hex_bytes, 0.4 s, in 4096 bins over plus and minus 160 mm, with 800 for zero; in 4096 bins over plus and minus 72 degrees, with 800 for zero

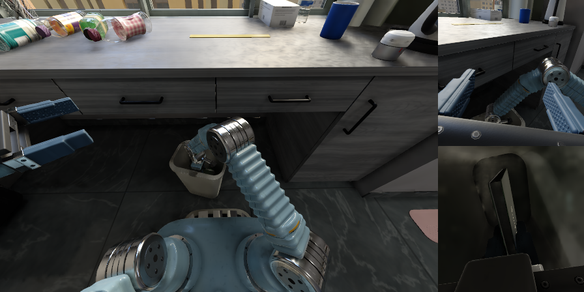R -99 738 430, 5 100 2, 26 -4 97, 17. L -271 180 210, 76 7 65, 64 11 -76, 94. Camera 925, 0 77 64, 100 0 0

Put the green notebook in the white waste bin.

80480181380080080087E800800800800800800000
